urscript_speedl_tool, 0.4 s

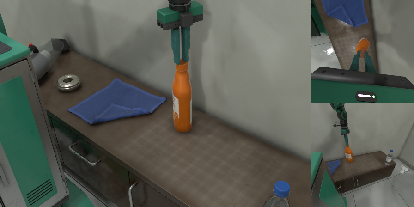R 50 533 980, 0 100 0, 89 0 45, 17. Camera 797, -3 58 81, 100 6 0

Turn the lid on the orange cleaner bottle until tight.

speedl(in_tool([0.001, -0.006, 0.033, -0.02, 0.01, 0.04]), a=5)
rq_move(221)
